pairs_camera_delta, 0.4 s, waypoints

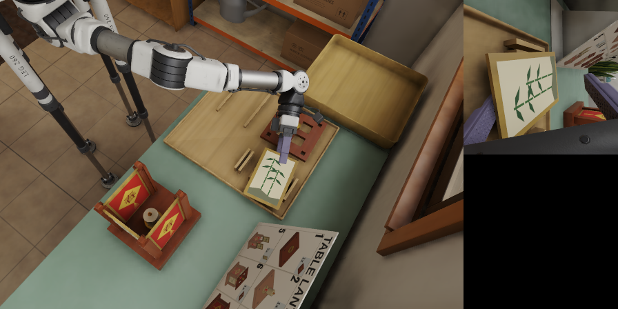R 143 12 901, -17 98 2, -5 1 -100, 106. Base. Camera 875, 4 -45 -89

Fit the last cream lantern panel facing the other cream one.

position x=+0 y=+0 z=+0 grip=-62 | base forward=+0 left=+0 turn_left=+0.0
